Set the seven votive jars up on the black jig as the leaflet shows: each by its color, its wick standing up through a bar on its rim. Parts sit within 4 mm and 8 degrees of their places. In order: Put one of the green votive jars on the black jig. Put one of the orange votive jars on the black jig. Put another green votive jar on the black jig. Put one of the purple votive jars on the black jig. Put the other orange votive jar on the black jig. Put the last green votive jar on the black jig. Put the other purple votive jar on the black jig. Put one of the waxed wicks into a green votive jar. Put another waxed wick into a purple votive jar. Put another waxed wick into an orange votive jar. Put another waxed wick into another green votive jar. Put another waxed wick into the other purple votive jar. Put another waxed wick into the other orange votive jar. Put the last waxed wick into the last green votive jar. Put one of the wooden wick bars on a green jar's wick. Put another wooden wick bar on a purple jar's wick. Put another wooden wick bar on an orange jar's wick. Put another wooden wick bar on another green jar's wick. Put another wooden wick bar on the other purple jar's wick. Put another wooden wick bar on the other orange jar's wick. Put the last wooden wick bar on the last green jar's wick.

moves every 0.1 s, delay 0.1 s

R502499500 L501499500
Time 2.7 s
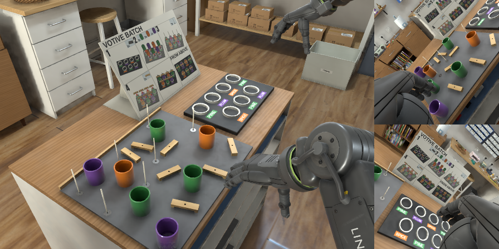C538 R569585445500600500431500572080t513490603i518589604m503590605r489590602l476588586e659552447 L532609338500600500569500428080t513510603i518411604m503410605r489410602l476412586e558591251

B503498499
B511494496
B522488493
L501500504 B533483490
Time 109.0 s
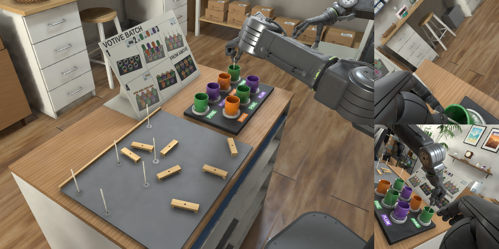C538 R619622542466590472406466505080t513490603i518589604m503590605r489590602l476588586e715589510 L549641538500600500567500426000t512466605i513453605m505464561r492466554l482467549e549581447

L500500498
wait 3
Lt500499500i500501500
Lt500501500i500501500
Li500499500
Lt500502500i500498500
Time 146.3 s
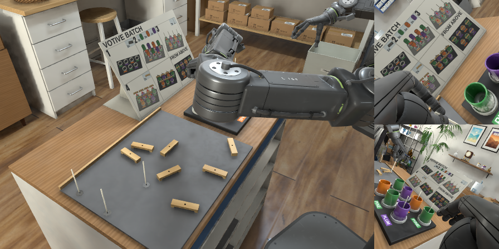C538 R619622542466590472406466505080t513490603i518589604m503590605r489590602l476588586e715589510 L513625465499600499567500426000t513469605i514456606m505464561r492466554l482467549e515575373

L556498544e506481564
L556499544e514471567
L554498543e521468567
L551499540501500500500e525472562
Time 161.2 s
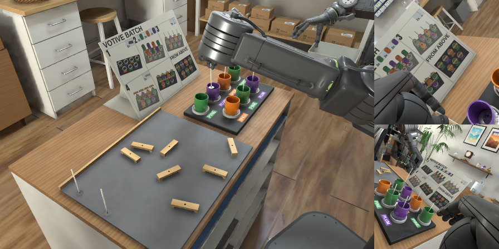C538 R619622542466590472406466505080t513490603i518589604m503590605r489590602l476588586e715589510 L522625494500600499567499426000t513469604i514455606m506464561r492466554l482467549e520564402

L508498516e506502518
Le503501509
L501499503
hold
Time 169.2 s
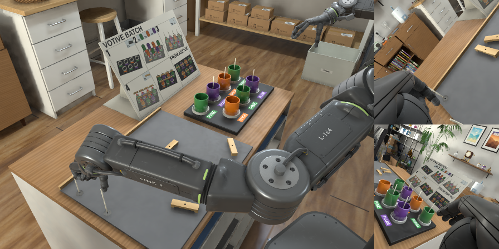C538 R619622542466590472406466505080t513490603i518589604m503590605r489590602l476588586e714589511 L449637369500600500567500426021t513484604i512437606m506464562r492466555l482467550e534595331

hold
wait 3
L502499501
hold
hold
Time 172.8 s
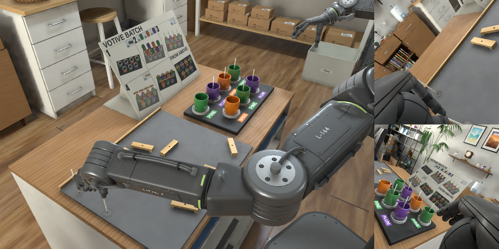C538 R619622542466590472406466505080t513490603i518589604m503590605r489590602l476588586e714589511 L449645369500600500567500426000t512471605i514458605m506464562r492466555l482467550e534596331

Lm500500499
hold
hold
L501496499
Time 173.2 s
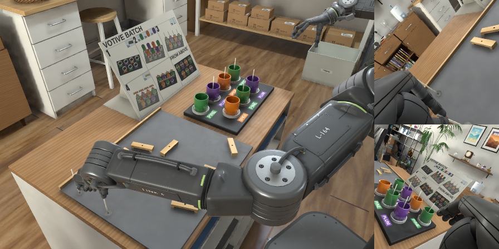C538 R619622542466590472406466505080t513490603i518589604m503590605r489590602l476588586e714589511 L449645369500600500567500426000t512471604i514459605m506464561r492467554l482467549e534596331

L502491499
L502482500
L503474501
L508471508
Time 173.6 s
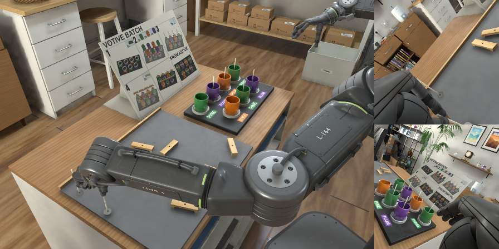C538 R619622541466590472406466505080t513490603i518589604m503590605r489590602l476588586e714589511 L449642369500600500567500426000t512471604i514459605m506464561r492467554l482467549e534596331

L515472516
L525475530e509505492
L534479540e510509492
L541483548
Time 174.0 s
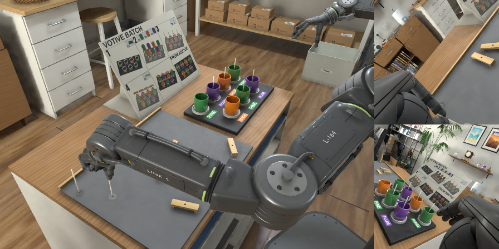C538 R619622541466590472406466505080t513490603i518589604m503590605r489590602l476588586e714589511 L454633375500600500567500426000t512471604i514459605m506464561r492467554l482467549e536596329

L544487552
L546490553
L547492554
L547493554e496497503
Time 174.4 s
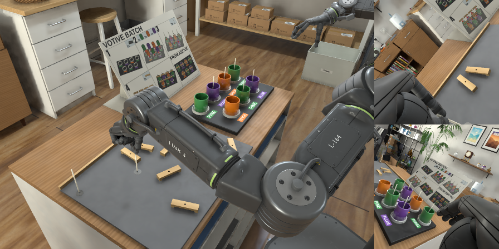C538 R619622542466590472406466505080t513490603i518589604m503590605r489590602l476588586e714589511 L469629393499600500567500426000t512471604i514459605m506464561r492467554l482467549e539597327

L547494554e491496508
L546495554
L546495554
L547496554
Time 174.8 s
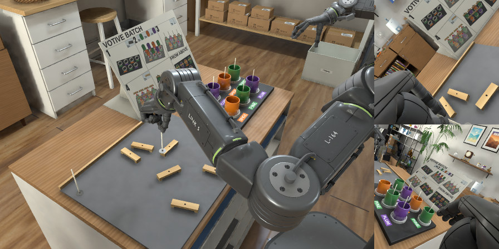C538 R619622542466590472406466505080t513490603i518589604m503590605r489590602l476588586e714589511 L484627411499600500567500426000t512471604i514459605m506464561r492467554l482467549e537596328

L547497554
L547497554
L546498553
L546498553
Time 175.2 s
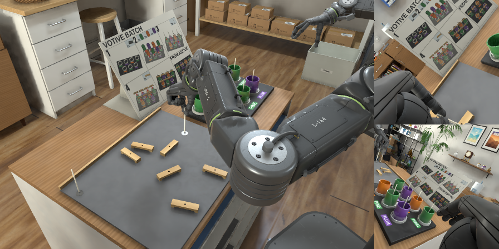C538 R619622542466590472406466505080t513490603i518589604m503590605r489590602l476588586e714589511 L500626429499600500567500426000t512471604i514459605m506464561r492467554l482467549e529589336

L546498553
L546498553e475468557
L546498553e478468562
L546498553e483468569
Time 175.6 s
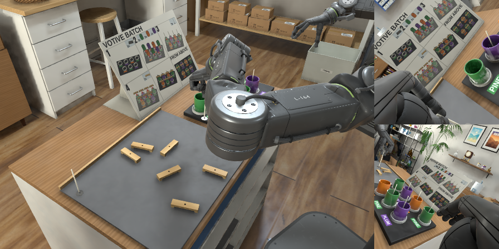C538 R619622542466590472406466505080t513490603i518589604m503590605r489590602l476588586e715589511 L515625447500600500567500426000t512471604i514459605m506464561r492467554l482467549e520580352

L546498552e488472571
L544499551
L541499548
L535499540
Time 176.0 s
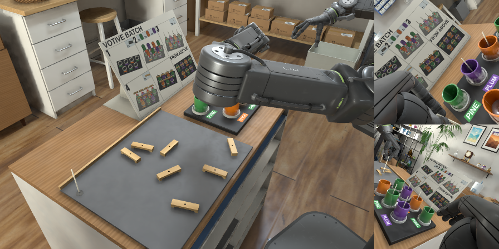C538 R619622542466590472406466505080t513490603i518589604m503590605r489590602l476588586e715589510 L530625465500600500567500426000t512471604i514459605m506464561r492467554l482467549e516570375

L528499531e506485546
L520499521e507485532
L513499512e507486521
L506499506e504492511
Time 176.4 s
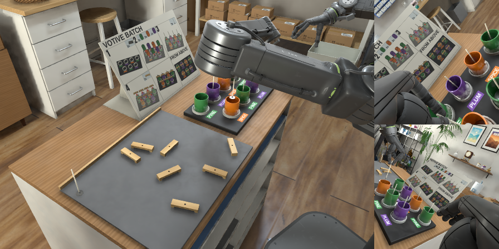C538 R619622542466590472406466505080t513490603i518589604m503590605r489590602l476588586e715589510 L539625476500600500567500426000t512471604i514459605m506464561r492467554l482467549e517565392

hold
hold
hold
hold
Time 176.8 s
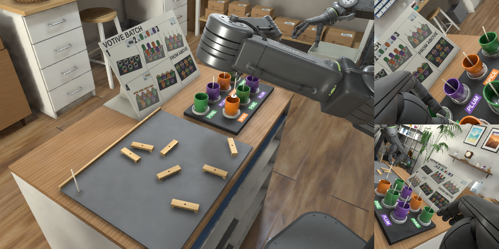C538 R619622542466590472406466505080t513490603i518589604m503590605r489590602l476588586e715589510 L540625477500600500567500426000t512471604i514458605m506464561r492467554l482467549e518563395

hold
hold
L499500498
hold
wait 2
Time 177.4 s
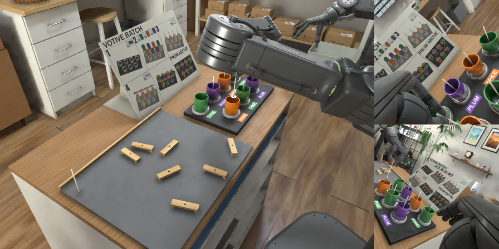C538 R619622542466590472406466505080t513490603i518589604m503590605r489590602l476588586e715589510 L540625477500600500567500426000t512471604i514458605m506464561r492467554l482467549e518563395

hold
L500504499
L499509499
L499519499
